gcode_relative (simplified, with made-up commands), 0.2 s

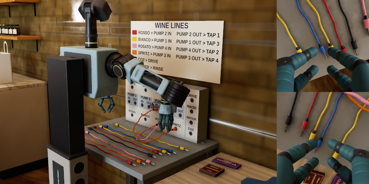R 329 -259 126, -1 0 -100, 91 41 0, 15, tips 19 -16 131, 19 16 131, -19 16 131, -19 -15 131. L 321 239 126, 0 0 -100, -90 44 0, 15, tips 19 15 131, 19 -16 131, -19 -16 131, -19 15 131. Base. Camera -872 -1325 663, 67 71 -21, 73 -68 1

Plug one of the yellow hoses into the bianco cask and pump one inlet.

T1 G91 G1 X18.5 Y-19.3 Z-8.4 A0.1 B0.3 C-7.3 S15.4
T2 G91 G1 X20.7 Y3.8 Z-8.5 A0.1 B0.3 C6.7 S15.2
